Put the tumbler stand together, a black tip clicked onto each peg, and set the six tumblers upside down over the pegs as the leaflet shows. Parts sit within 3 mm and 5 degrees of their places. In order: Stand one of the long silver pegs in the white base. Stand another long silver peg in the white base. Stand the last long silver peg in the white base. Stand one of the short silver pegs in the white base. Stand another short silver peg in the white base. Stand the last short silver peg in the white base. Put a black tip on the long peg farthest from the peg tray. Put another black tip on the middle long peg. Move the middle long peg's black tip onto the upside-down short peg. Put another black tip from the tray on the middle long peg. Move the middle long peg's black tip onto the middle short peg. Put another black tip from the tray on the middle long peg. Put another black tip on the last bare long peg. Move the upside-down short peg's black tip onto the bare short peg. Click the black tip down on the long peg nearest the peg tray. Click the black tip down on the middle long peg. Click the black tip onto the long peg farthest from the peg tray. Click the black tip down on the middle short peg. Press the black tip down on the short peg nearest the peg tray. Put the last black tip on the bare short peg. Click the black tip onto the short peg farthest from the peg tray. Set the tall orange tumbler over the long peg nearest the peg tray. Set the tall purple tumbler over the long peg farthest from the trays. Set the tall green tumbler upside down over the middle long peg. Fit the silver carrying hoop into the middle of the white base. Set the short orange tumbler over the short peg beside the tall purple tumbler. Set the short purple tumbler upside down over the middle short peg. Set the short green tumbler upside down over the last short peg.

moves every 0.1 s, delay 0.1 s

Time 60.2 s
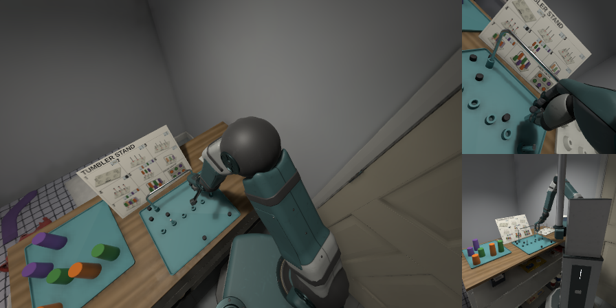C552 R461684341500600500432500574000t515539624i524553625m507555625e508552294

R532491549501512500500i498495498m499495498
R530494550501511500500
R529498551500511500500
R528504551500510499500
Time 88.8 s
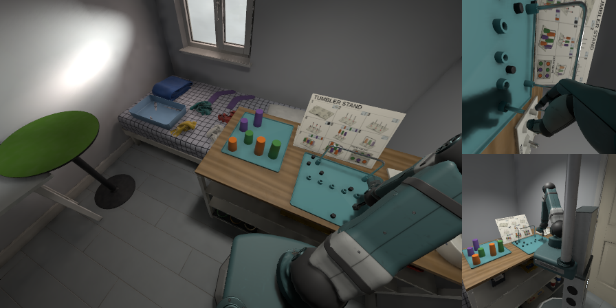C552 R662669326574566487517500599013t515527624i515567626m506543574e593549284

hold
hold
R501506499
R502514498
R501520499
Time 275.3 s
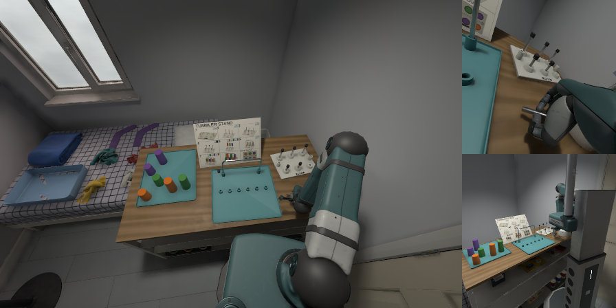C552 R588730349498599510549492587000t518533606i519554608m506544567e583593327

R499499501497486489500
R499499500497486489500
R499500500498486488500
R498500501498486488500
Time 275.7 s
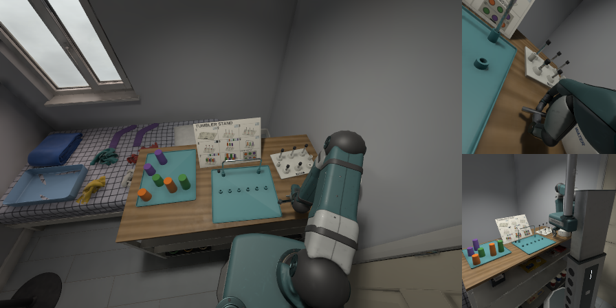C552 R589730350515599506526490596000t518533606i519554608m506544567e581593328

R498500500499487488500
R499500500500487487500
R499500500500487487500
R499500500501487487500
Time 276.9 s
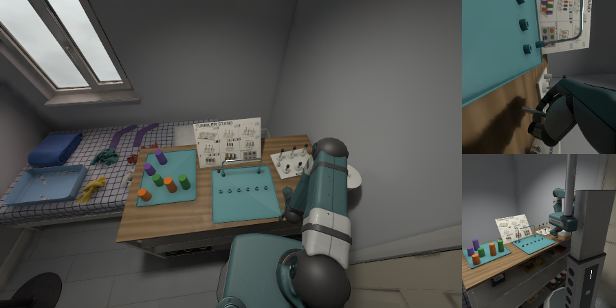C552 R589729350562573530467489594000t518533606i519554608m506544567e577607332

R499501499503494489500
R500501499502497493500
R500500500502498496500
hold
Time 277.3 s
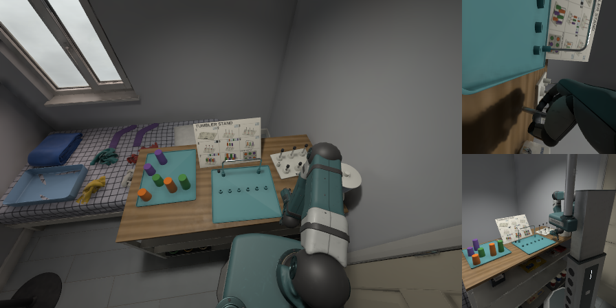C552 R589729351569563537459491591000t518533606i519554608m506544567e577611333

hold
hold
R501504499500499498500
R501508499501499497500
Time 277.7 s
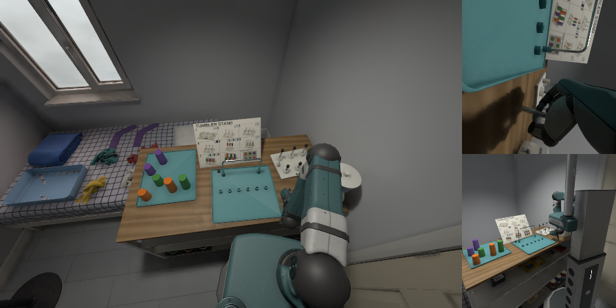C552 R589729351569561538458491590000t518533606i519554608m506544567e577612333

R501508500
R500506500
R500504500
R500503499
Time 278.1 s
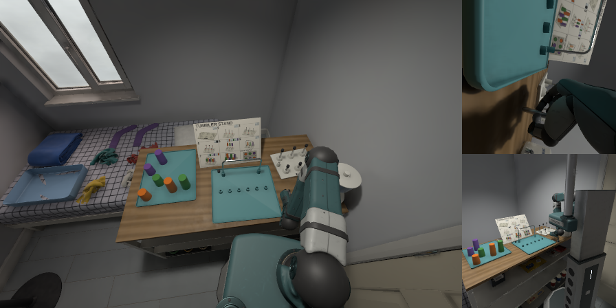C552 R589732351571559540457491590000t518533606i519554608m506544567e577617333

R500502500
hold
R500501500
Ri500497499m500500499
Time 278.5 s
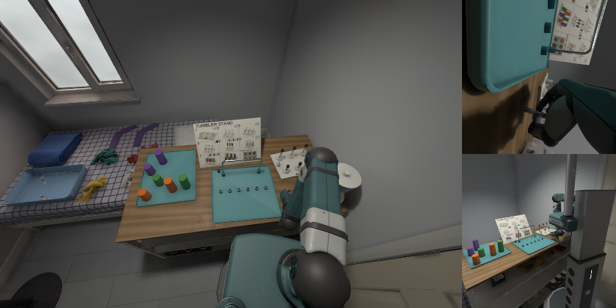C552 R589732351571559540457491590000t518533606i519554608m506544567e577617333

Ri500498499
Ri500499500m500500499
Rt500499500i500501500m500500501
Rt500496501i500504500m500500501
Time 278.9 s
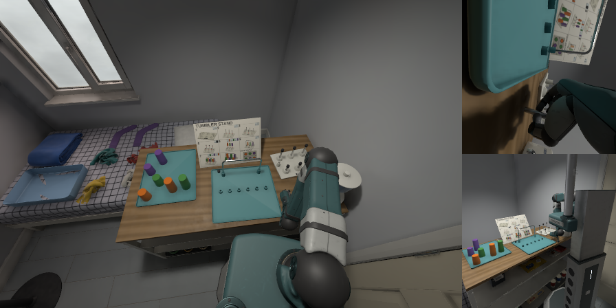C552 R589732351571559539457491590000t518533606i519554608m507544567e577617333

Rt500494501i500506500
R500500500i499510500m500500502
Rt500499500m500500505
Rt500501500m500500505
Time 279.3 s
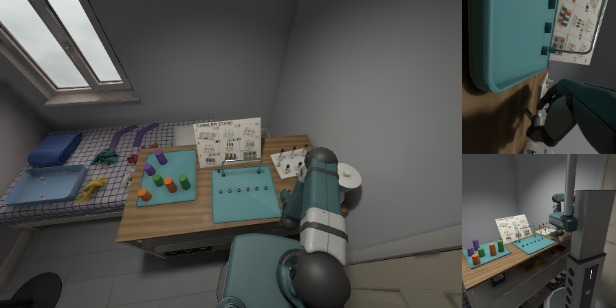C552 R589732350571559539457491590010t518528606i518562608m507544568e577617333

Rm500500504
hold
Rm500500502
hold
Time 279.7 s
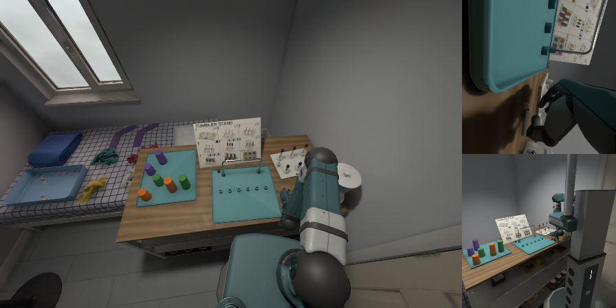C552 R589732351571559539457491590010t518529606i518565608m507543574e577617333

hold
R495496497500499500500t499498500i499502500
R491491494500498500500
R491488495499499501500t500499500
R495487497498500503500
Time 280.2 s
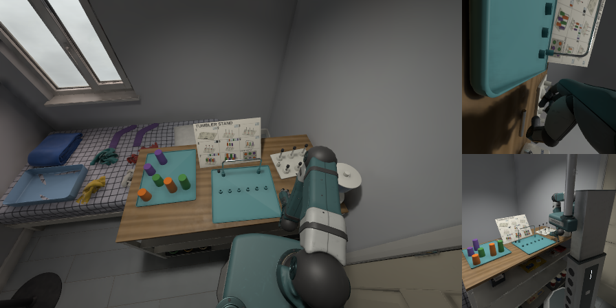C552 R587729349569560540456491589013t517527606i517567608m507544574e575615333

R502488500496504507500
R509489503495507511500
R513492504494510513500
R515496504493511513500
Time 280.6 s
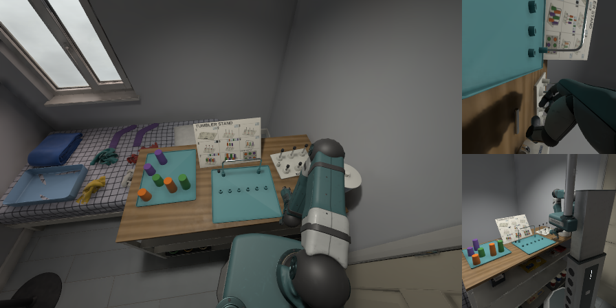C552 R589725349563571530465492593013t517528606i517567608m507544574e577603332

R515500504493511513500
R514502504493511513500
R513505503493511513500
R512506503494510511500
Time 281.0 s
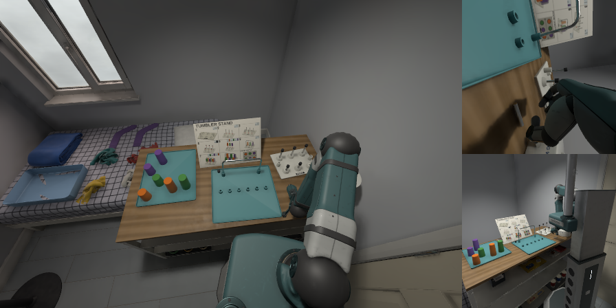C552 R594727350553583515480495598013t517528606i517567608m507544574e580596329

R510505503496508508500
R507504502497505505500
R504503501498503503500
R502502501499502502500
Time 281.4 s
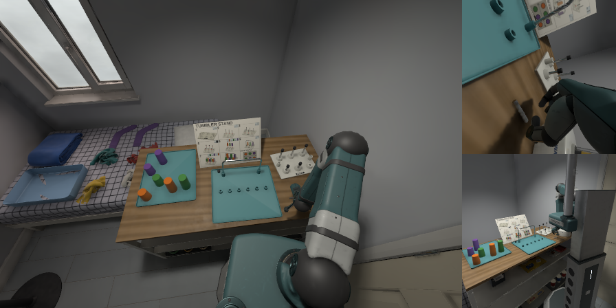C552 R597729350545589505490500600013t517528606i517567608m507544574e583593327

hold
hold
hold
R500507499500499499500
R499514498
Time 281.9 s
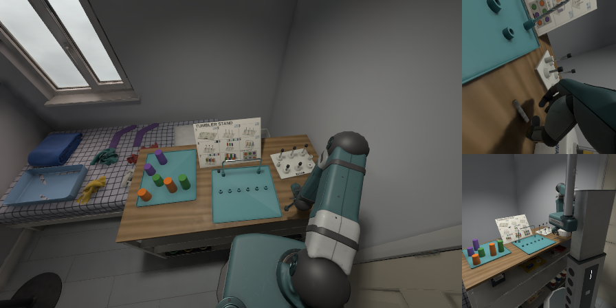C552 R597729351544590504491500600013t517528606i517567608m507544574e583592327

R498518498500499499500
R498518499
R499515499
R499511499
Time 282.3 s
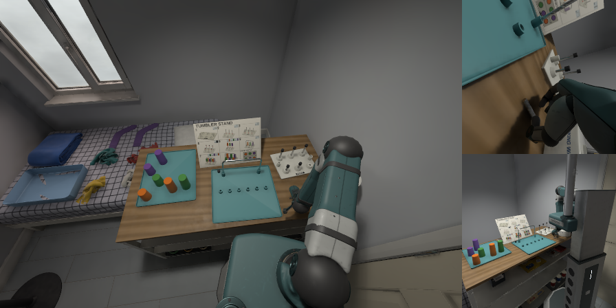C552 R597736350545589504490500600013t517528606i517567608m507544574e584600328

R500507499
R500504500
R500504500
hold
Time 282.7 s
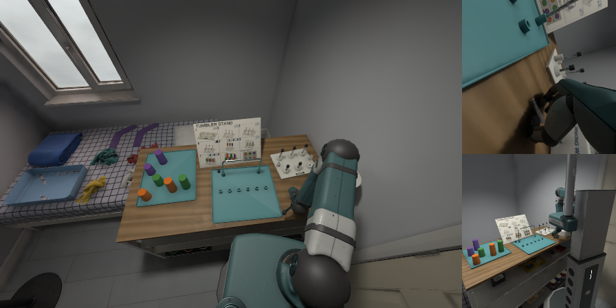C552 R597739350545589505490500600012t517528606i517566607m507544574e584603329

Rt500499501
hold
Rt500504501i500496501
hold
Rt501504500
Rt501503500i500496501
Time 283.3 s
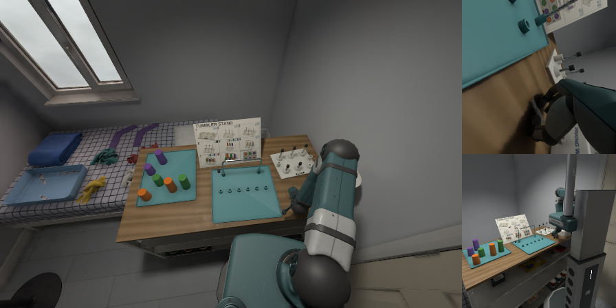C552 R597739350545589505490499600008t516531606i518564607m507544574e584603329

Ri500496501
hold
Rt501497500i501496501
Ri501496500
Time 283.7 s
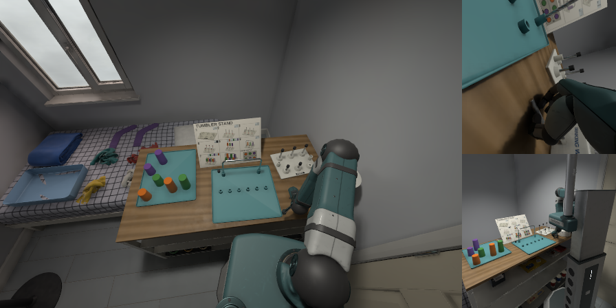C552 R597739351545589505490499600005t517533606i518562607m507544574e584603329

Ri500496501
Rt500500501i500500501
Rt500503500i500499500m500500498
Rt501505499i501497499m500500497
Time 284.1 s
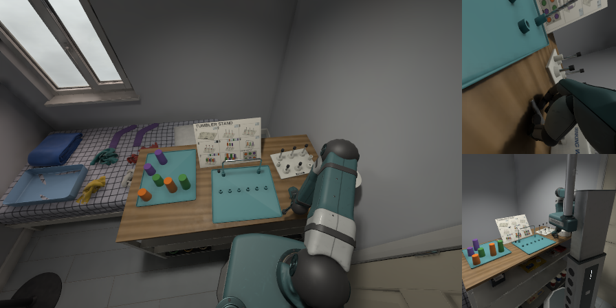C552 R597739350545589505490499600005t517531606i518560607m507544574e584603329

Rm500500497
Rt501504499m500500497
Ri500497500m500500497
Rm500500497
Rm500500497
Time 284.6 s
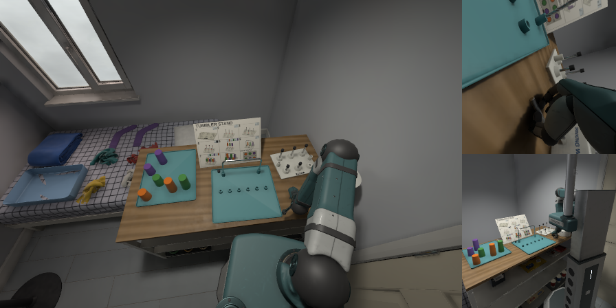C552 R597739350545589505490499600000t518536605i519558606m507544570e584603329

Rt500502500i500496500m500500497
R500501498499498498500m500500497
R499500498499497497500t500503499m500500497
R496500498500496497500
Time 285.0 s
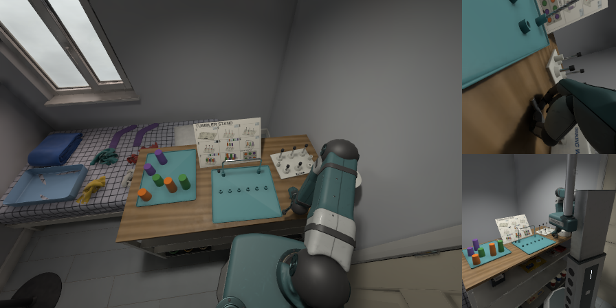C552 R597739350546589505489500599000t518536605i519557607m507544566e584603329

R491500497500495497500t501504498i501496498m500501498
R484501496500495498500
R480502496500495500500i501496499m500501498
R486504497t500503499i500497499m500500499
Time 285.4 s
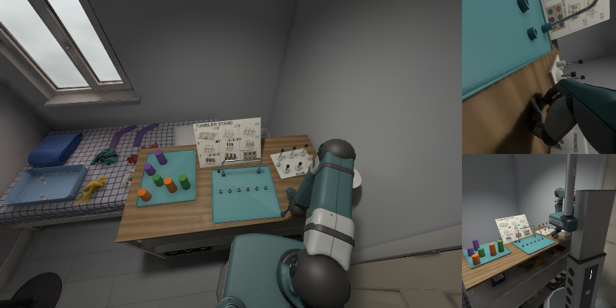C552 R593739349548587508483500598000t518535606i519557607m507545564e581604330

R494506498499500502500t500504499i500496499
R498507499499503504500
R499506499499506506500
R500506499498507507500
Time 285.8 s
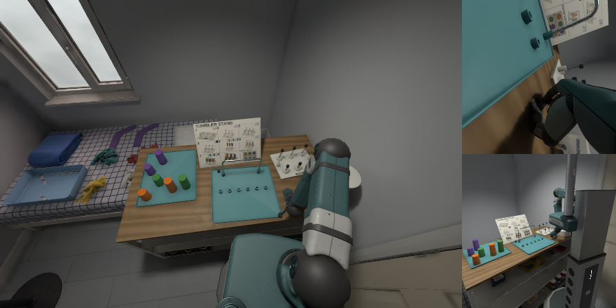C552 R589739349546588509482500598000t517535606i519556606m507545563e579604332

R501506498498507507500t502505498
R501506498498507507500
R502506498499508507500
R502506498499508507500
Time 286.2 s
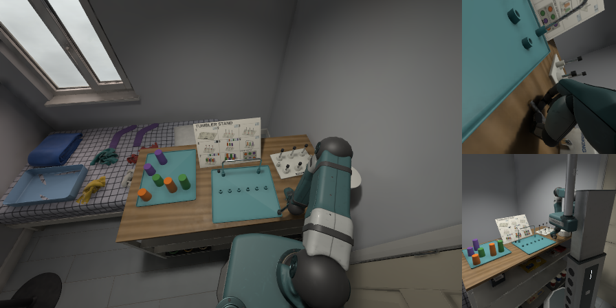C552 R589740349536593503494500600000t516535606i519556606m507545563e580602331

R502506498499508506500
R502506498499508506500
R502506498499508506500
R503505498499508506500
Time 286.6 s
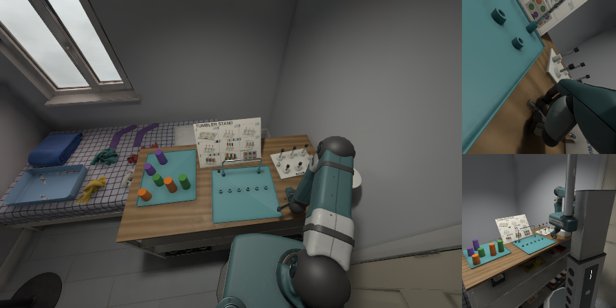C552 R588740349527596499506499600000t517535605i519556606m507545563e581601330

R503505498500509506500
R503505498500509506500
R503505498500509506500
R503505499500509506500
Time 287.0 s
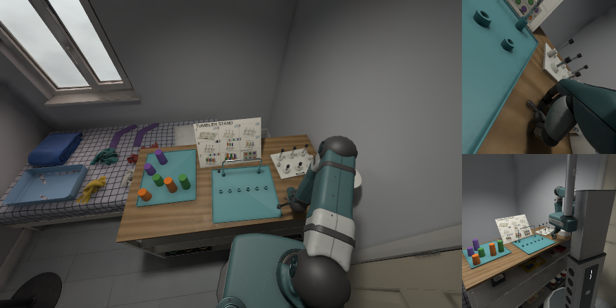C552 R588740349519598498516499599000t517535605i519556606m507545563e582600330

R503505499501509506500
R503505499501509506500
R503505498501509506500
R503505498501509506500
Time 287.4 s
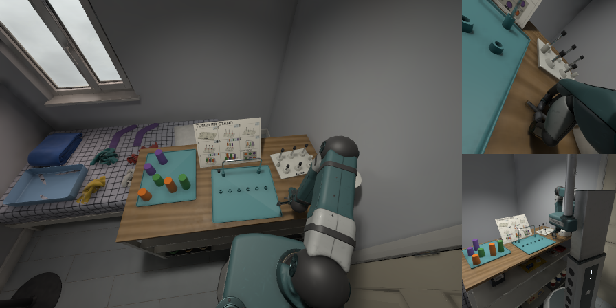C552 R588740349510600498528499596000t517535605i519556606m507545563e582600329

R503505498501509506500
R502505499501508505500
R502505499502508505500
R502505499502509506500
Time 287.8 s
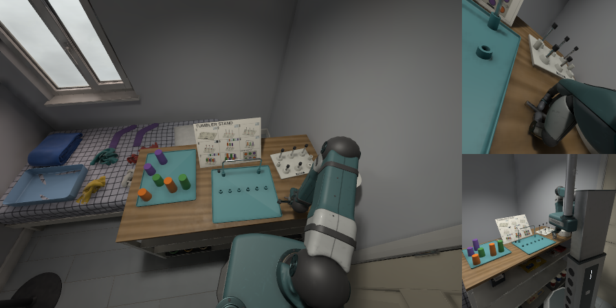C552 R588740348502600500540500592000t517535605i519555606m507545563e583600329

R502504499502509506500
R502504498502509506500
R502504498503509505500
R502504498503509505500
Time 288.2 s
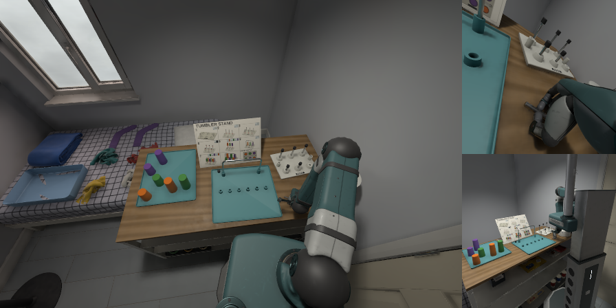C552 R588740348493600505552500585000t517536605i519555606m507545563e584601329

R501504499503509505500
R501504499503509505500
R501504499503508505500
R501505499503508505500t501503500
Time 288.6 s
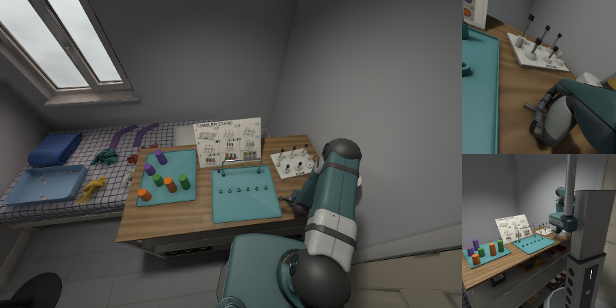C552 R588740348488599510561499579000t517536605i519556606m507545563e585602329

R500505499504509505500
R500505499504509505500
R500505499504508505500
R500505499505508505500
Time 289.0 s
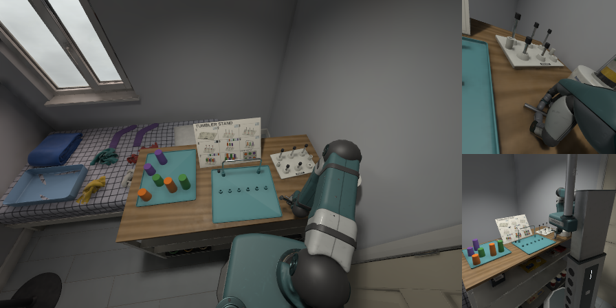C552 R588740348482597518570500571000t516536604i519556606m507545563e586603328

R499505499505508505500
R499505499505508505500
R499505499506508505500i501496498
R500506499506508505500
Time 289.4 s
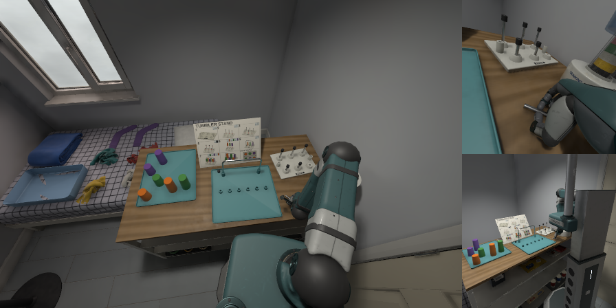C552 R588740349479594527578500563000t516536604i519556607m507545563e586605328

R500506499506508505500
R500505500506507504500
R500505500507507504500
R500506500507507504500
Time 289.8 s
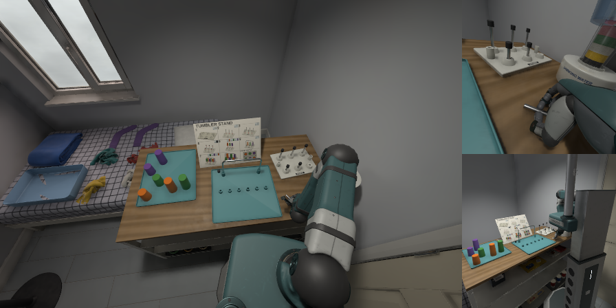C552 R588740349476590537584500554000t517537604i519556606m507545563e586608329

R500506499507507504500
R500506499507507504500
R500506500508506504500
R500506500508506504500
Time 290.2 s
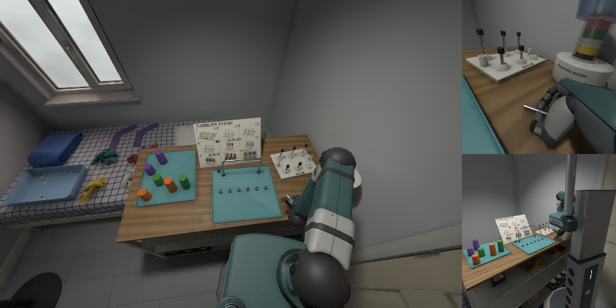C552 R587740349475584549589500546000t517537604i519556606m507545563e587613329

R500506500508506504500
R500506500508506504500
R500506500508505503500
R500506499507504503500
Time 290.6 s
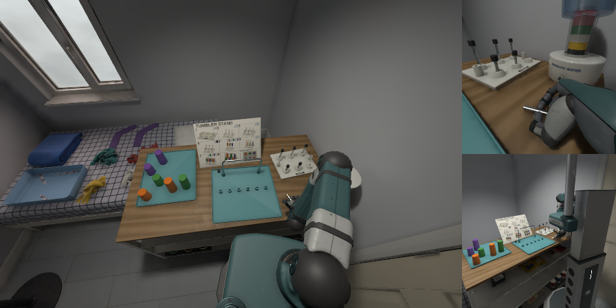C552 R587740349476576560592499538000t518536604i519556606m507545562e587618329

R499506499506504503500
R499507499505503503500t500504499i500496499
R499507500504502502500t501504499
hold
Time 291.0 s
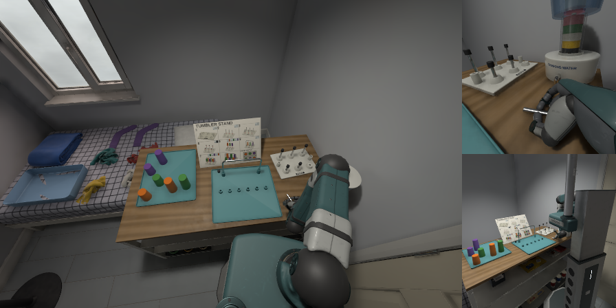C552 R588739350477570567594499534000t517535605i519556607m507545561e587622328

hold
R498498499
R498489499
R500482501
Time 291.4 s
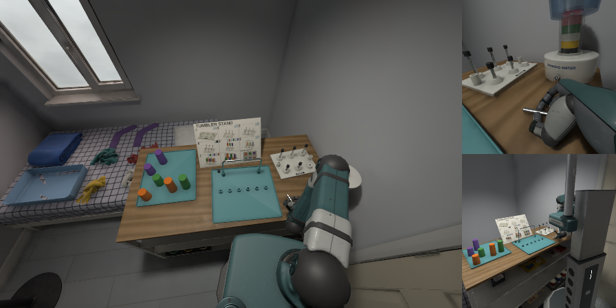C552 R588739349477570567594500533000t518536606i519556607m507545562e587621328

R500482500
R500487501t500502499i500498499m500500502
R500493501m500500503
R500497500m500500504
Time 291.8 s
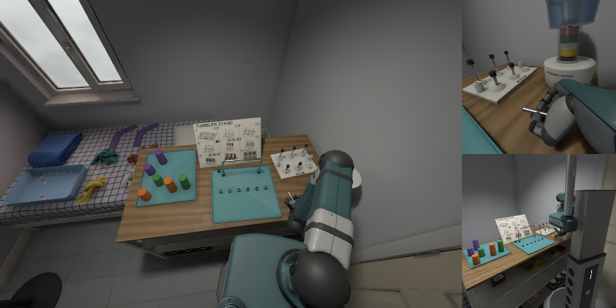C552 R588732349477569568594499533000t518536606i519556608m507545563e587615328

hold
hold
hold
R500499501497498498500
